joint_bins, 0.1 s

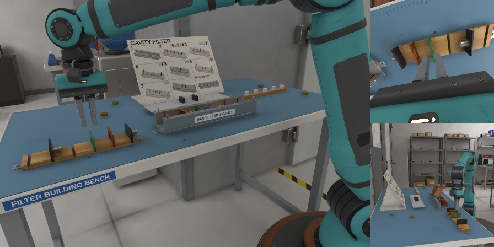R joints -78 14 88 0 77 58, 218 722 83, 0 0 -100, -34 94 0, 15. Camera -412 554 295, 93 -13 -36, -15 -99 -4

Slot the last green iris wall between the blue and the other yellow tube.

128 128 128 128 128 128 35
